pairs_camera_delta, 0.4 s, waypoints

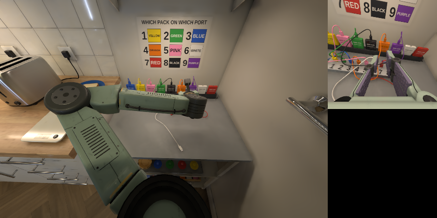R 113 -90 608, 3 -33 94, 99 -12 -7, 20. Base. Head 1 45. Camera 529, 0 -71 -70

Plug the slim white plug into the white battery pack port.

position x=-17 y=+92 z=-81 rotation rx=-28.3 ry=+1.0 rz=-8.8 | base forward=+0 left=+0 turn_left=+0.0 | head pan=-0.1 tilt=+0.0
